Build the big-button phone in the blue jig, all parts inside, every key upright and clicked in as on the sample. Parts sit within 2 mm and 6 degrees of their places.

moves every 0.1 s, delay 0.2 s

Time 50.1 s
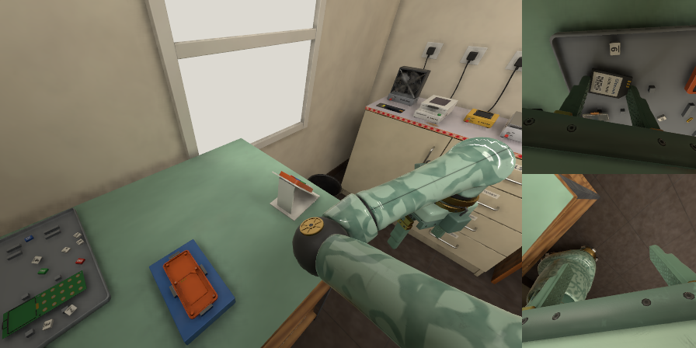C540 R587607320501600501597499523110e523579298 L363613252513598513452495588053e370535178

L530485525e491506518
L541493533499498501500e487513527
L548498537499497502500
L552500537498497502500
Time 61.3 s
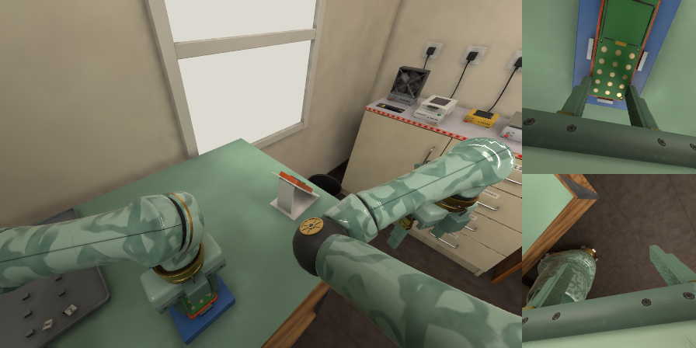C540 R587608320501600501597499523110e523579297 L470609289500600500576500564050e399566275

L500500500500500500509
hold
L500499499
L500496499
L500492499
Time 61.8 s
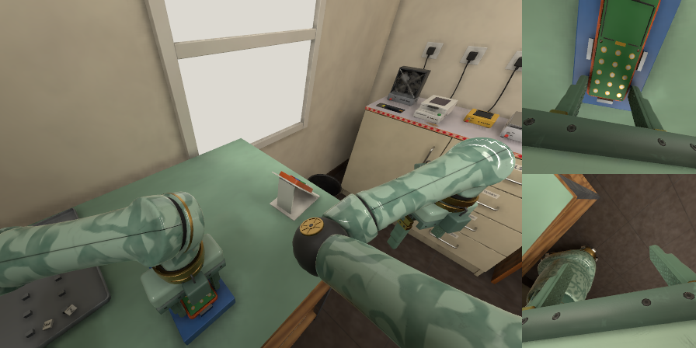C540 R587608320501600501597499523110e523579297 L470609289500600500576500564059e399566275

L496492504
L488495513e493502496
L487499514499499500500e493505495
L493500507e497502497
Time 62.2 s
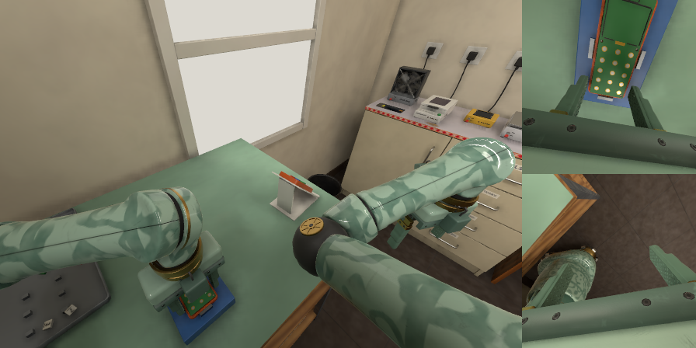C540 R587608320501600501597499523110e523579297 L469607290500600500576500564059e399564276

L499500502500500500500e499500499
hold
L500500499500500500460
L500499499500500500460
